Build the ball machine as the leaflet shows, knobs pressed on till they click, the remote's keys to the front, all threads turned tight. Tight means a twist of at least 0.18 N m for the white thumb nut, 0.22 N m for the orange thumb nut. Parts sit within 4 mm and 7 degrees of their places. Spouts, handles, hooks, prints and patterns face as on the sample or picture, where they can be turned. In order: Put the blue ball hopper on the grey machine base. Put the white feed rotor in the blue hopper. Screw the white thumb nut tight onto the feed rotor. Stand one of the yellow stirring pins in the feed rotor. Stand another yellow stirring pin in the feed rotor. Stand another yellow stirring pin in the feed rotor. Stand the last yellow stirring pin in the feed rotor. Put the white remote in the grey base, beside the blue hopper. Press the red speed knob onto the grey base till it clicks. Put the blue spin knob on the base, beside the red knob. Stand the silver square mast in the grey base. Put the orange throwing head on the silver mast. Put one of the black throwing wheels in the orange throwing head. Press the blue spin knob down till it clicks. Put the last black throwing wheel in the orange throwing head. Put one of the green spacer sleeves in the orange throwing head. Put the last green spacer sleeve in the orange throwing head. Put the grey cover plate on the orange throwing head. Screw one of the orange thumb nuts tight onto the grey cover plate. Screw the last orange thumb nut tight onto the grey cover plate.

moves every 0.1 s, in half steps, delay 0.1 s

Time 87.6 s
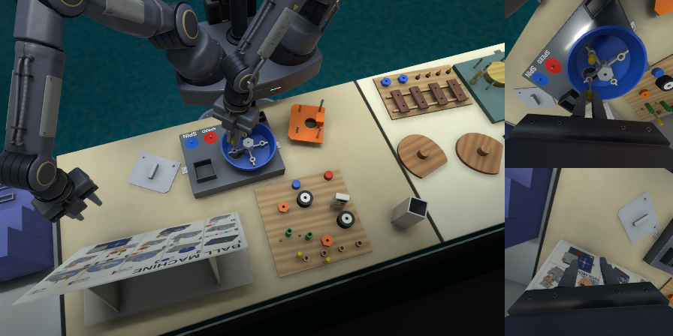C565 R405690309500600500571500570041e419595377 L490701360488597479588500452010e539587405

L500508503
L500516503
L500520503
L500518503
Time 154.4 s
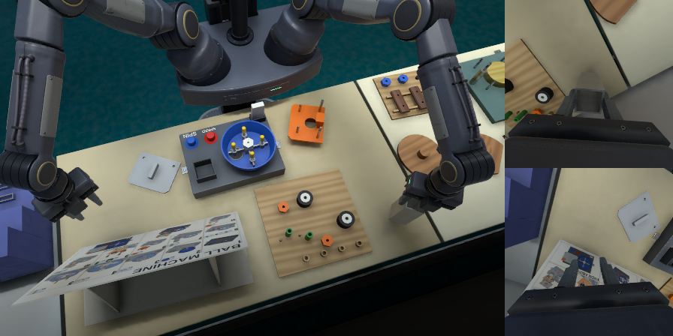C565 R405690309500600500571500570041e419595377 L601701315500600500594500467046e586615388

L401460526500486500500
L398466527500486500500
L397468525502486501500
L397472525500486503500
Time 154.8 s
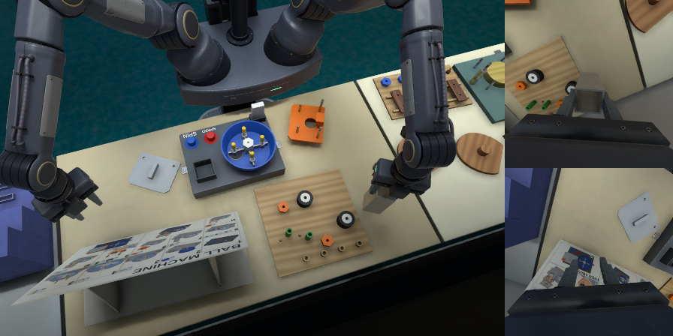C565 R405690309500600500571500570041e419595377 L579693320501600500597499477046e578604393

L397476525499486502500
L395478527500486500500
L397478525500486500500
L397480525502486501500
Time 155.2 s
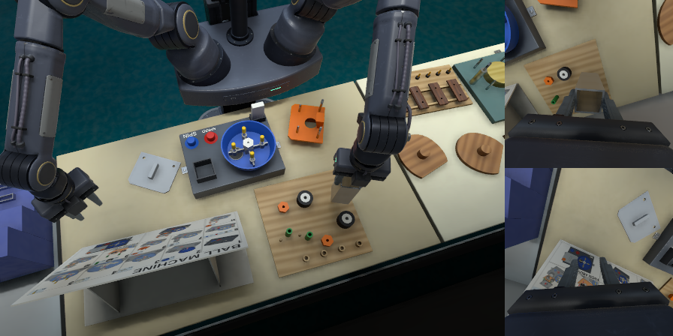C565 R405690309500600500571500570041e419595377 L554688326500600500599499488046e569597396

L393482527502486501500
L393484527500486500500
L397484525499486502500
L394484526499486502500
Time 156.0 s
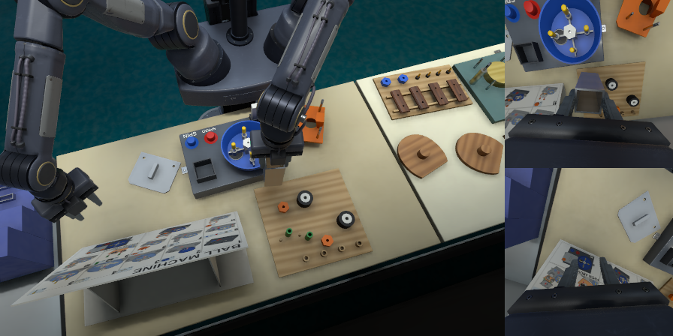C565 R405690309500600500571500570041e419595377 L510683336501600500600499508046e546591398

L395492527499486502500
L395496527499486502500
L395498527502486501500
L395502527500486500500
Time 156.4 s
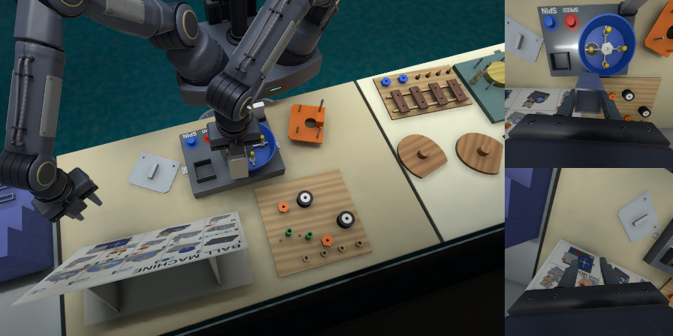C565 R405690309500600500571500570041e419595377 L487683342500600500598500519046e532593398

L403506523499486502500
L417514521499488502500
L444520516500492500500
L471522509
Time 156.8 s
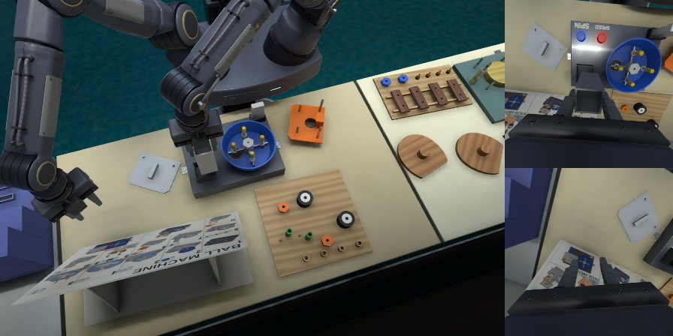C565 R405690309500600500571500570041e419595377 L469686346501600500596499528046e520598398

L491520506
L500514503
hold
hold
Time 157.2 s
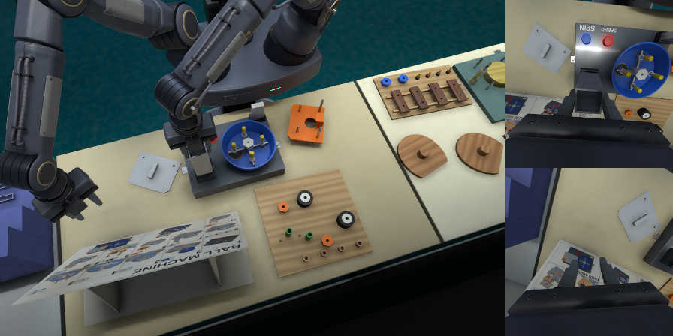C565 R405690309500600500571500570041e419595377 L468689346500600500596500528046e518599398

hold
hold
hold
hold
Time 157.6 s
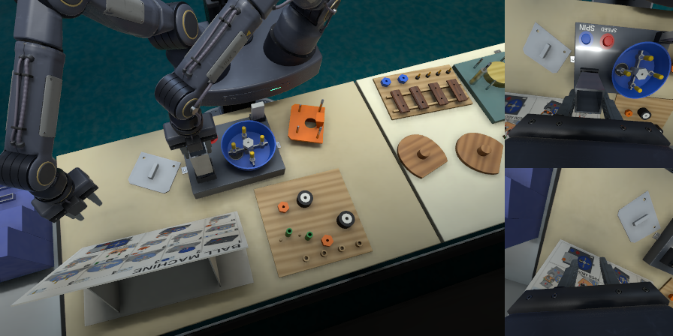C565 R405690309500600500571500570041e419595377 L468689346500600500596500528046e519599397

L500504503
L500512503499500502500
L502520501
L502520501
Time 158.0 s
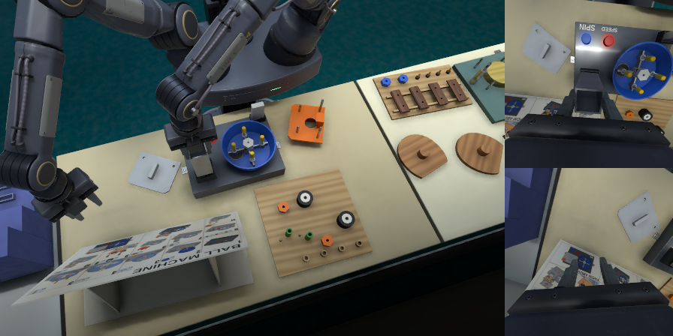C565 R405690309500600500571500570041e419595377 L468692346500600500596500528046e518600397

hold
L500502503
hold
hold
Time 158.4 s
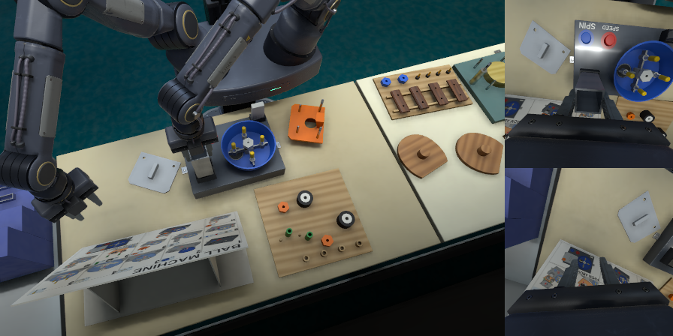C565 R405690309500600500571500570041e419595377 L468693346500600500596500528046e518600397

L500512503
L500526503
L502528501
L502520501500500500510
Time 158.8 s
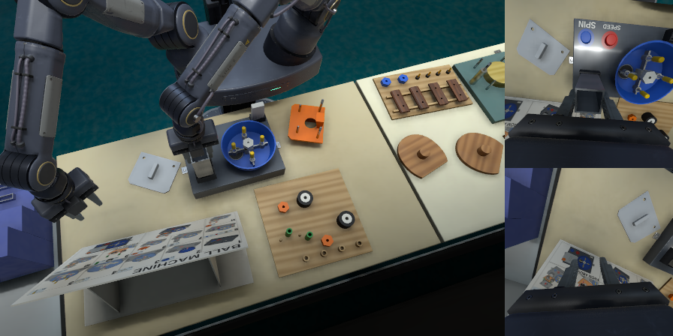C565 R405690309500600500571500570041e419595377 L468698346500600500596500528046e517602395

hold
L500502503
hold
hold
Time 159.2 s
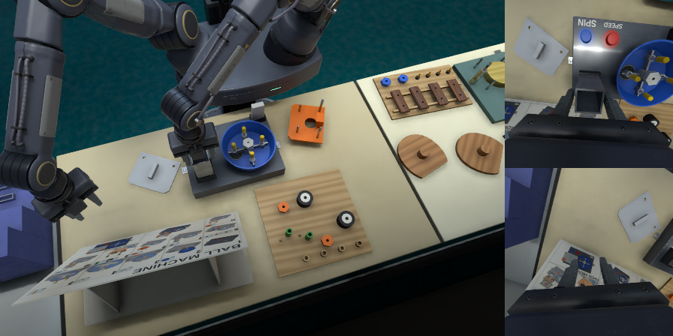C565 R405690309500600500571500570041e419595377 L468699346500600500596500528056e516603395

hold
L503474502
L503450502
L506438505499498502500
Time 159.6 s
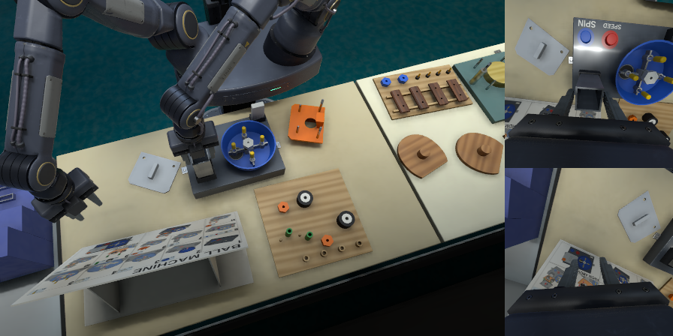C565 R405690309500600500571500570041e419595377 L468694346500600500596500528056e518601396

L517444510500494500500
L543456522500484500500
L568468536500474500492
L587482544500468500500
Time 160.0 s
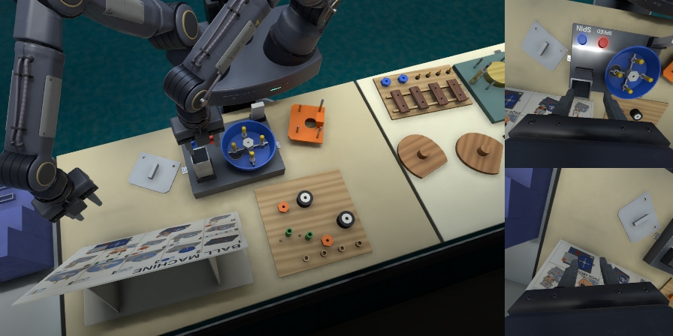C565 R405690309500600500571500570041e419595377 L479684351500600499591501541056e525592403

L595494550500466500500
L598504550500464500500
L598508550501464498500
L593512546501466498500
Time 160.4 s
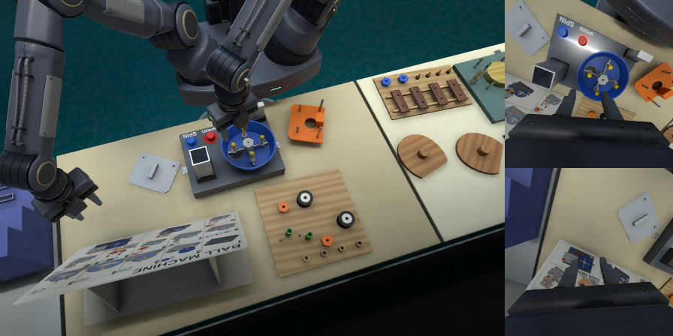C565 R405690309500600500571500570041e419595377 L497685360500600499579501561048e537583412

L594514547500466500500
L596518549500466500500
L591520548500466500500
L591522548501466498500
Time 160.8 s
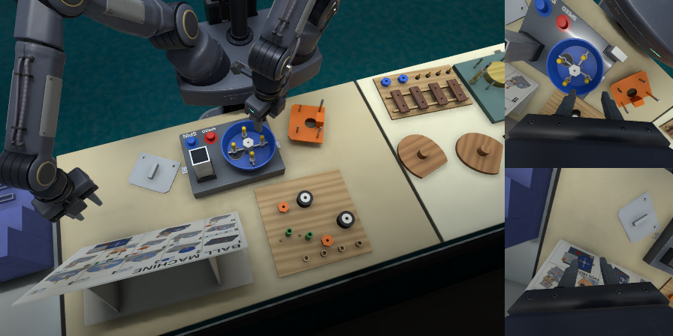C565 R405690309500600500571500570041e419595377 L517689370500600499561501579048e547579421

L593524549501466498500
L591526548500468500500
L593528546500468500500
L593530546500466500500
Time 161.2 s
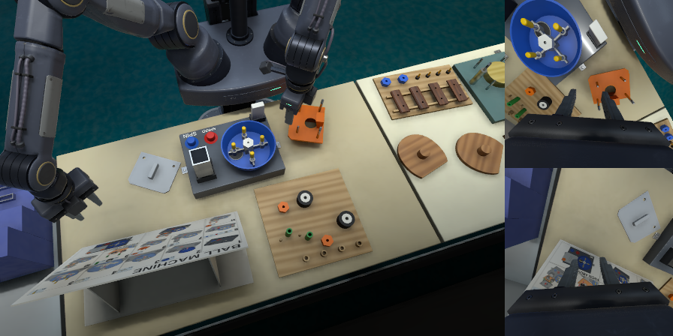C565 R405690309500600500571500570041e419595377 L536695379500600499540501592048e555577427

L588534545500466500500
L575532540501472498500
L562532534501478498500
L542526521500486500500
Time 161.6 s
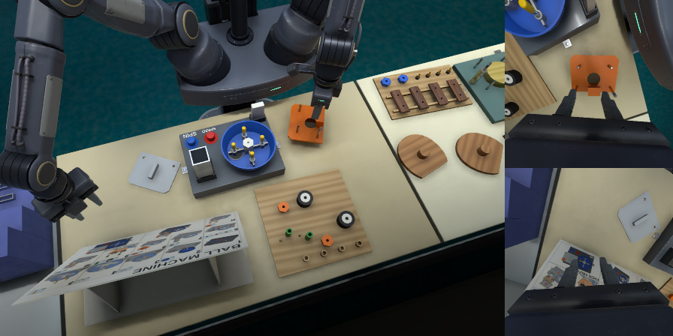C565 R405690309500600500571500570041e419595377 L553702388500600500519500598048e561577428

L523520512500492500500
L508510506
hold
hold
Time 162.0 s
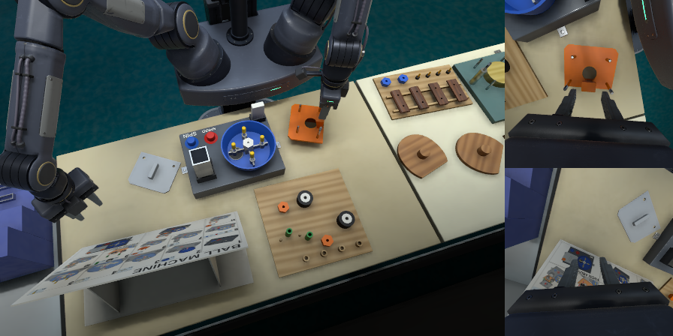C565 R405690309500600500571500570041e419595377 L556705389500600500516500599048e561578426

L502498501
hold
hold
hold
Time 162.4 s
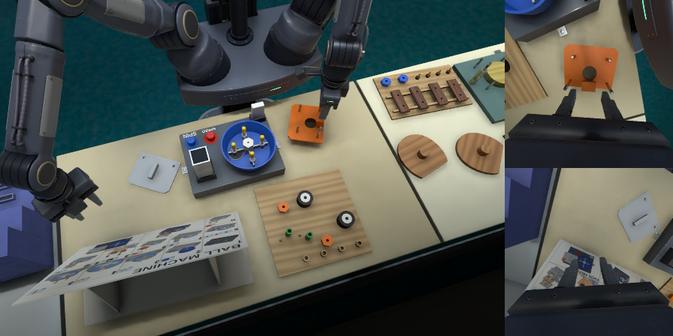C565 R405690309500600500571500570041e419595377 L556705389500600500516500599048e561578426

hold
hold
hold
hold
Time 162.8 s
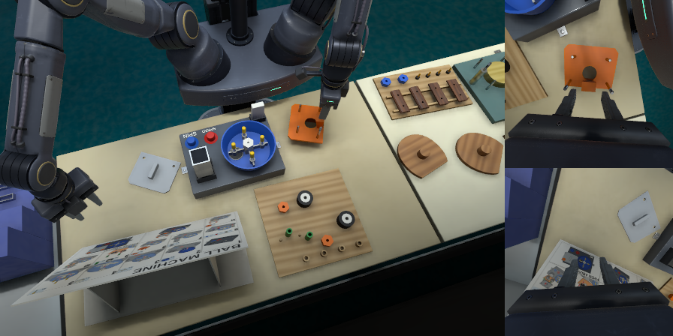C565 R405690309500600500571500570041e419595377 L556705389500600500516500599048e561578427

L499520502
L499542502
L499562502
L500566503
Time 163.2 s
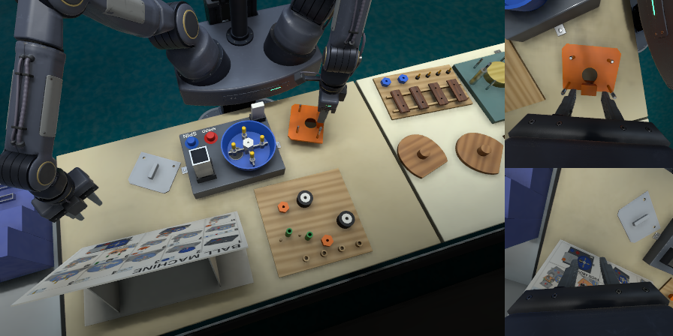C565 R405690309500600500571500570041e419595377 L555713389500600500516500599048e559581416

L500556503
L500536503
L500516503
hold
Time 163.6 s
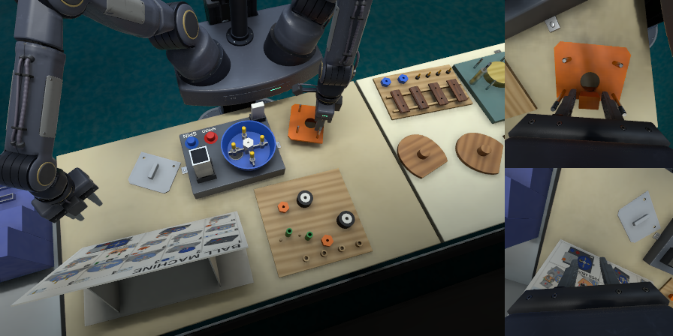C565 R405690309500600500571500570041e419595377 L555722389500600500516500599048e557587405

hold
L502498501500498500460
L502500501500498500460
L500500503500500500460
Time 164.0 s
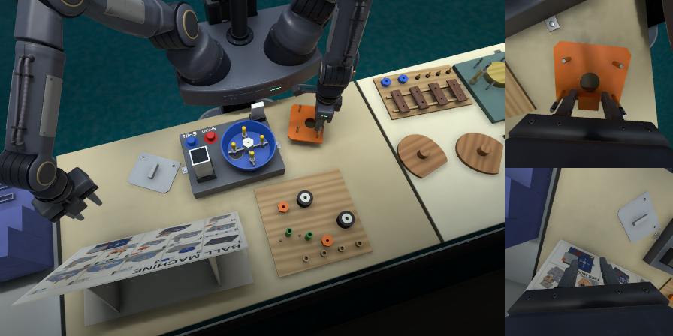C565 R405690309500600500571500570041e419595377 L555722389500600500515500599041e557587405

hold
L500498503500500500466
hold
hold
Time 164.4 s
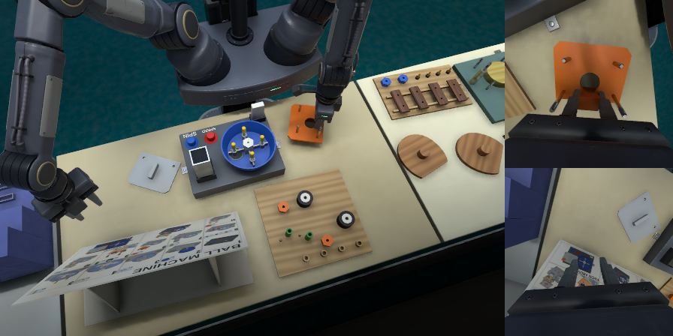C565 R405690309500600500571500570041e419595377 L555722389500600500515500599033e557587405

hold
hold
hold
hold
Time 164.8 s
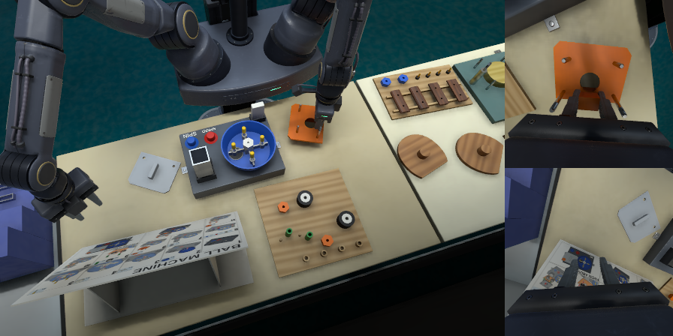C565 R405690309500600500571500570041e419595377 L555722389500600500515500599033e557587405

L498472499500502500500
L492442497500504500500e510464564
L477420488498510499500
L461412479500516500500
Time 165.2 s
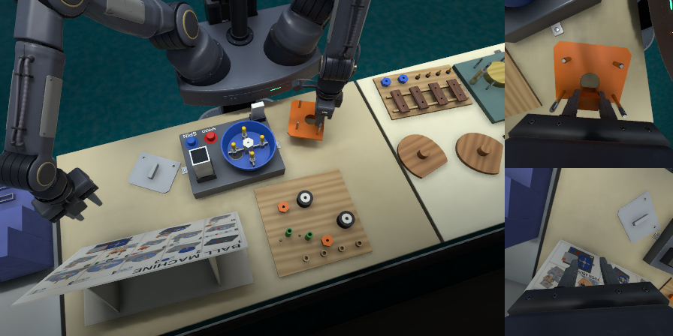C565 R405690309500600500571500570041e419595377 L553712388500600500519500598033e558581417

L444412468500520500500
L435420464499524502500
L424428458499528502500
L421436456500530500500
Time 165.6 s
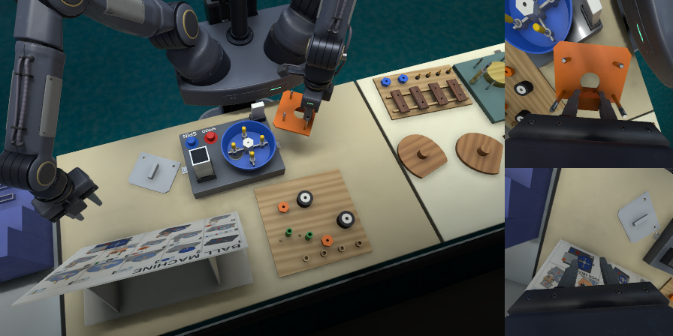C565 R405690309500600500571500570041e419595377 L537693379500600500538500592033e557576428

L421446456500530500500
L415448454500532503500
L413452453500534503500
L416456453499534502500
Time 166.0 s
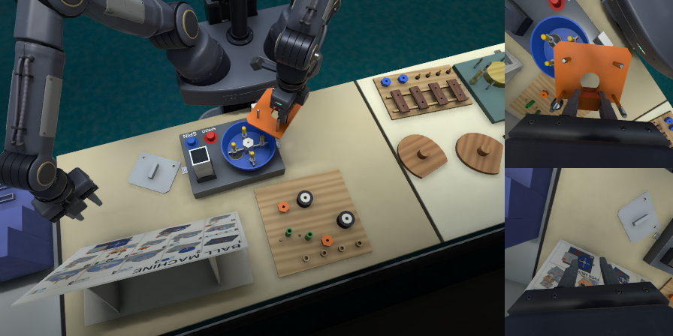C565 R405690309500600500571500570041e419595377 L521683369500600500557500582033e551577424

L414460451499532502500
L410462451500534500500
L408466449500534500500
L411470449499534502500
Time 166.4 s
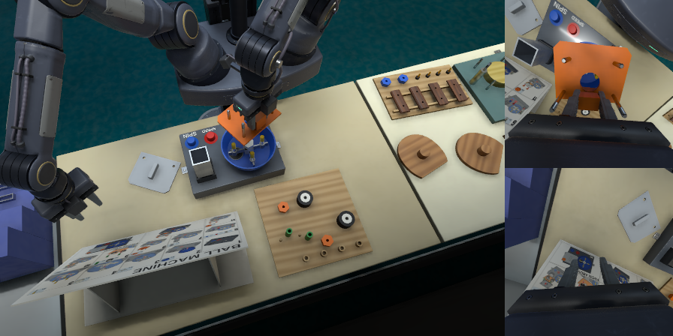C565 R405690309500600500571500570041e419595377 L502676359501600501576499565033e541581416

L408474449499536502500
L408482449499536502500
L408490449499536502500
L412500450499532502500
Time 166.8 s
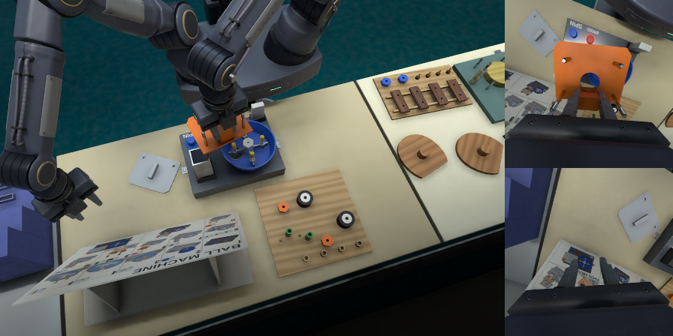C565 R405690309500600500571500570041e419595377 L482672347500600500590500543033e529589405

L428516459499526502500
L450530473500520500500
L477530488
L494526498499502502500
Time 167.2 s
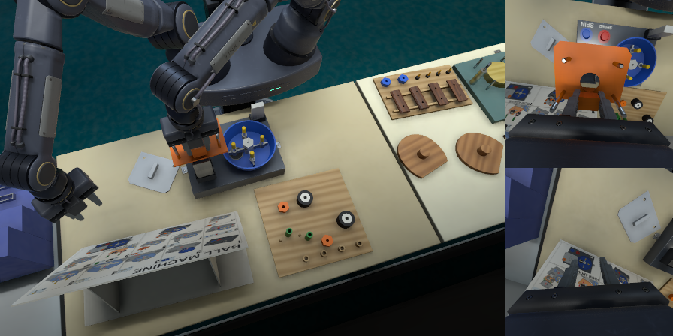C565 R405690309500600500571500570041e419595377 L470677341501600501596499529033e520598397

L502514501499500502500
hold
hold
hold
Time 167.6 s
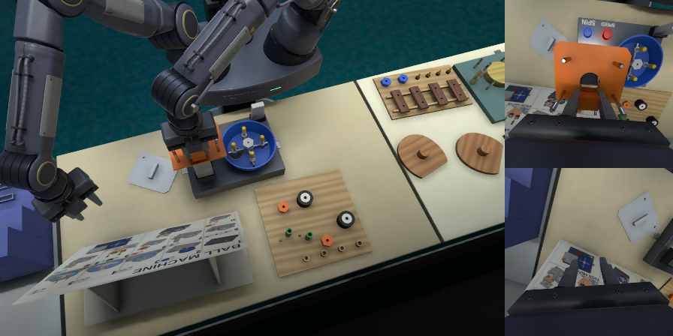C565 R405690309500600500571500570041e419595377 L470680340500600500596500529033e520599397

hold
hold
hold
L502504504
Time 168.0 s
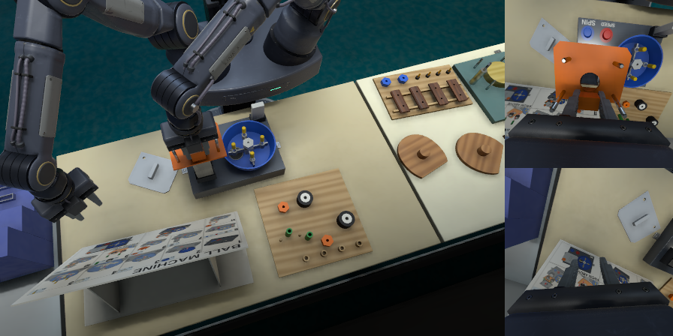C565 R405690309500600500571500570041e419595377 L470680340500600500596500529033e520599397

L502512504
L500518503
L500518503
L502510501
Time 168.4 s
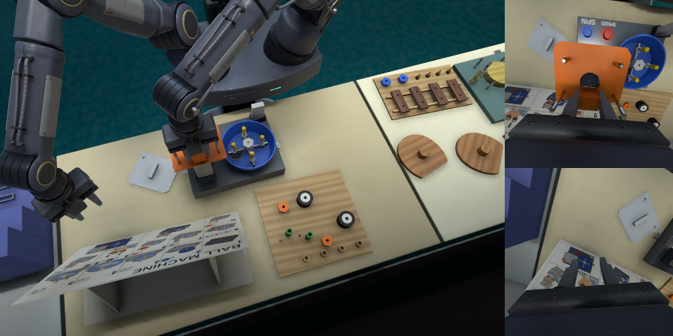C565 R405690309500600500571500570041e419595377 L470683341500600500596500529033e519600396

hold
hold
hold
L502510504
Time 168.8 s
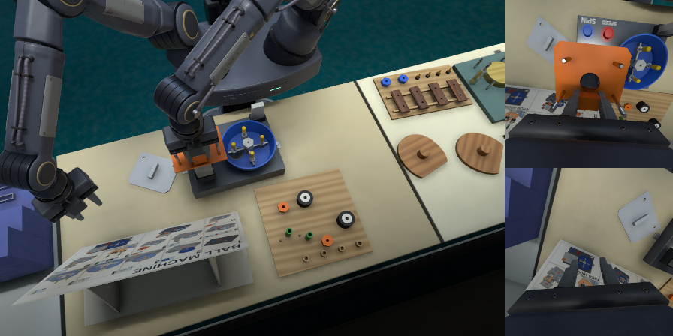C565 R405690309500600500571500570041e419595377 L470684340500600500596500529033e519600396

L502522504
L500524503
L500518503500500500510
L502510501
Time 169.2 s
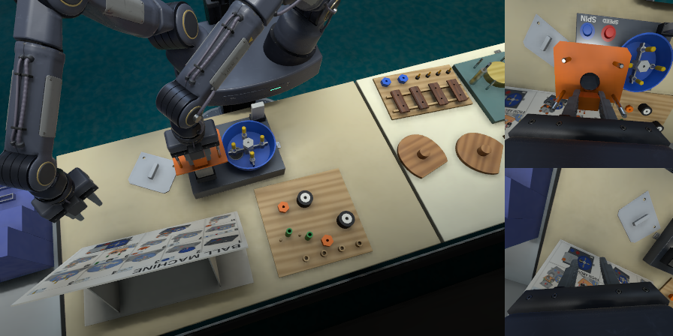C565 R405690309500600500571500570041e419595377 L470689340500600500596500529033e518601395

hold
hold
hold
L502498504
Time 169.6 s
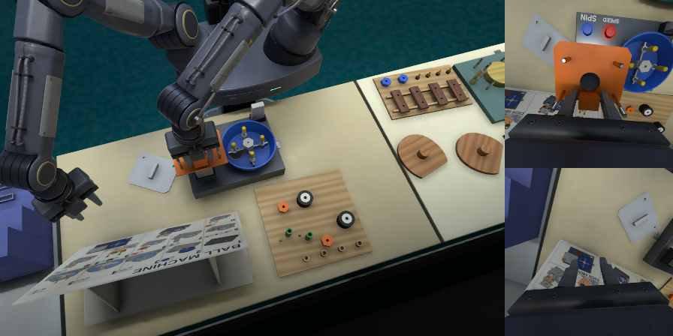C565 R405690309500600500571500570041e419595377 L470689340500600500596500529043e518602395

L502498504
hold
hold
L500470503
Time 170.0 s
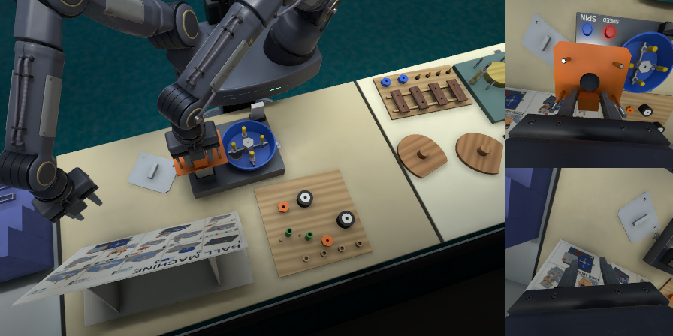C565 R405690309500600500571500570041e419595377 L470689340500600500596500529043e518601395

L503442502
L510420500
L523420499
L546438495
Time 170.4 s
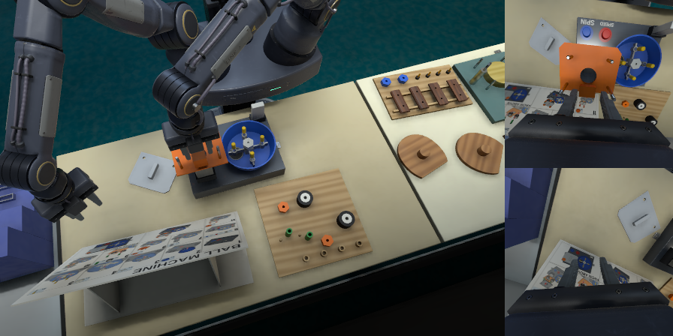C565 R405690309500600500571500570041e419595377 L473673340500600500596500529043e521597398

L573464489500500500515
L594494485
L601516485500502500500
L602534483
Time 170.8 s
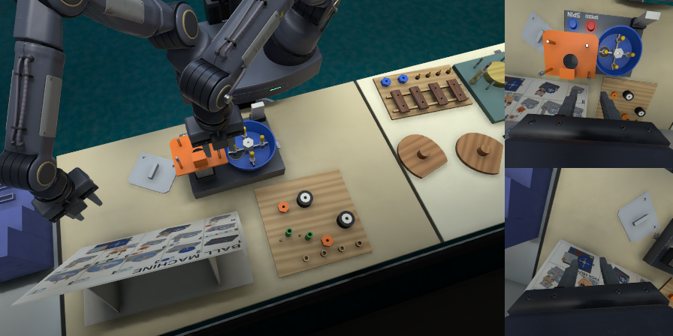C565 R405690309500600500571500570041e419595377 L490672337500600500596500528048e533592399

L599544484500502500500
L596550484
L594554485
L590558487
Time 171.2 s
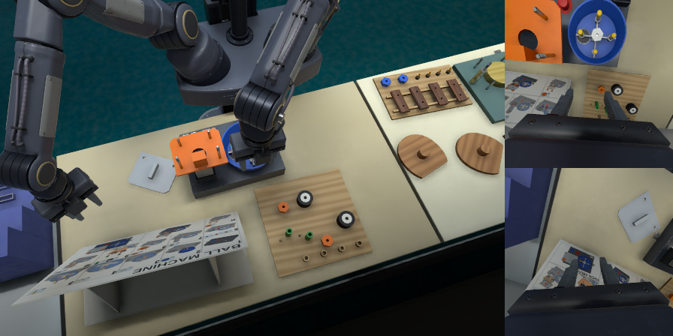C565 R405690309500600500571500570041e419595377 L510683332500600500596500527058e543593397

L587564487500502500500
L582568486
L582572486
L578578488
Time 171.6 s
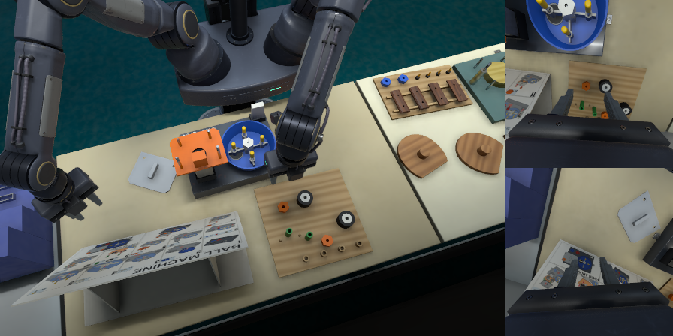C565 R405690309500600500571500570041e419595377 L528698329500600501596500526058e551597391

L570582490498502499500
L552578494
L535572496
L518552499
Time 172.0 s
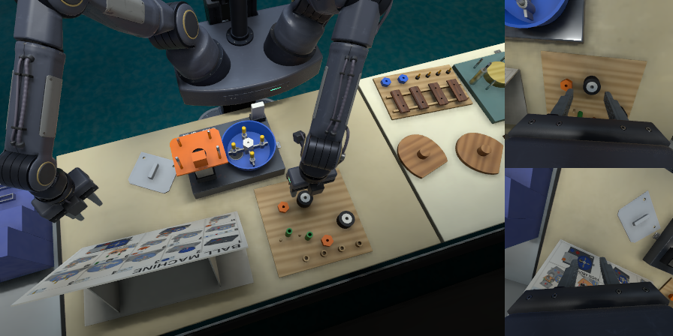C565 R405690309500600500571500570041e419595377 L540715327500600500597500526058e556605385

L507534500
L502514501
hold
hold
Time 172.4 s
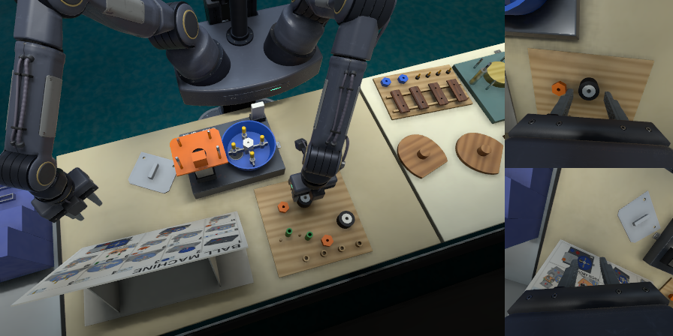C565 R405690309500600500571500570041e419595377 L541720327500600500597500526058e556608383

hold
L500498503
hold
hold
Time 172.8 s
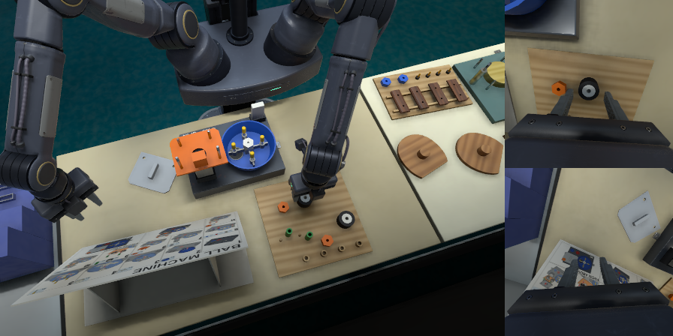C565 R405690309500600500571500570041e419595377 L541720327500600500597500526058e555608383

hold
hold
hold
L502520501
